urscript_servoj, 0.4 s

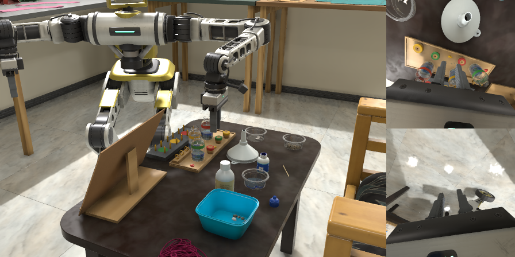R joints 75 77 -64 118 -88 102 -79, 361 -339 173, 0 -1 -100, -86 -51 0, 30. L joints 97 68 -107 102 90 -80 -74, 427 348 86, 0 0 -100, 95 -31 0, 23. Torso joints 32. Base. Camera 1608 360 586, -92 -7 -39, -7 100 -1
servoj([1.3130, 1.3417, -1.1199, 2.0674, -1.5337, 1.7737, -1.3848]) # right
rq_move(185) # right
servoj([1.6941, 1.1796, -1.8597, 1.7848, 1.5775, -1.3906, -1.2897]) # left
rq_move(202) # left
set_torso([0.032])
set_base([0.000, 0.000, 0.0000])

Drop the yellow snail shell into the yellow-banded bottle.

servoj([1.5660, 1.1475, -1.8893, 1.7404, 1.5092, -1.2533, -1.2772]) # left
set_base([0.000, 0.000, 0.0006])
